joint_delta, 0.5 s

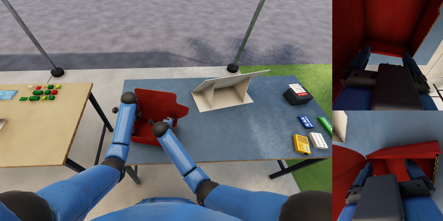R joints -34 11 86 -29 -79 142, 542 -25 849, 51 -22 -83, -81 22 -55, 93. L joints -5 21 82 -3 -103 -95, 560 185 872, 1 5 -100, -99 17 0, 94. Torso joints 717. Base. Head 0 54. Camera 99 1 1634, 59 0 -81, 0 -100 0

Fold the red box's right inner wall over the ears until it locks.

R504501499492491479501 L502498472501530499501 T499 B500500500 E501500
